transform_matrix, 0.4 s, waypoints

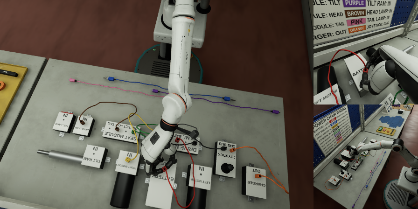R 913 78 972, 43 35 -83, 65 -76 1, 3, tips 25 49 154, 26 82 157, 9 64 89, -15 61 79, -31 59 72. Base. Camera 968 47 1790, -37 -6 -93, -18 98 1
matrix: 0.628 0.647 0.432 0.913 0.541 -0.762 0.355 0.078 0.559 0.011 -0.829 0.972; gripper: 0.003; thumb: 0.025 0.049 0.154; index: 0.026 0.082 0.157; middle: 0.009 0.064 0.089; ring: -0.015 0.061 0.079; little: -0.031 0.059 0.072
base: 0.000 0.000 0.000

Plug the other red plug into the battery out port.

matrix: 0.629 0.647 0.431 0.913 0.542 -0.762 0.354 0.079 0.558 0.011 -0.830 0.959; gripper: 0.000; thumb: 0.027 0.066 0.147; index: 0.029 0.065 0.147; ring: -0.014 0.062 0.079
